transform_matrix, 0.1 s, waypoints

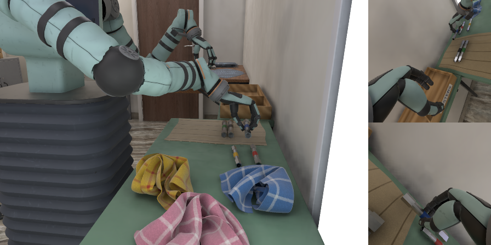R 546 -21 57, 25 0 -97, 97 -1 25, 10, tips 13 27 105, 18 49 105, 3 50 106. L 394 347 193, 0 0 -100, -90 43 0, 39, tips 13 -13 104, 18 -66 105, 4 -65 105. Base. Camera 482 -786 297, -14 95 -29, 99 14 -1
right matrix: 0.012 0.969 0.248 0.546 1.000 -0.011 -0.005 -0.021 -0.002 0.248 -0.969 0.057; gripper: 0.010; thumb: 0.013 0.027 0.105; index: 0.018 0.049 0.105; middle: 0.003 0.050 0.106
left matrix: -0.431 -0.903 -0.003 0.394 -0.903 0.431 -0.004 0.347 0.005 0.001 -1.000 0.193; gripper: 0.039; thumb: 0.013 -0.013 0.104; index: 0.018 -0.066 0.105; middle: 0.004 -0.065 0.105
base: 0.000 0.000 0.000

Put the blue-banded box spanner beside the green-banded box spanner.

right matrix: 0.011 0.935 0.354 0.502 1.000 -0.012 -0.001 0.033 0.003 0.354 -0.935 0.055; gripper: 0.000; thumb: 0.015 0.044 0.099; index: 0.017 0.038 0.101; middle: 0.004 0.044 0.103
left matrix: -0.429 -0.903 -0.003 0.394 -0.903 0.429 -0.002 0.347 0.003 0.002 -1.000 0.193; thumb: 0.013 -0.014 0.104; index: 0.018 -0.065 0.105
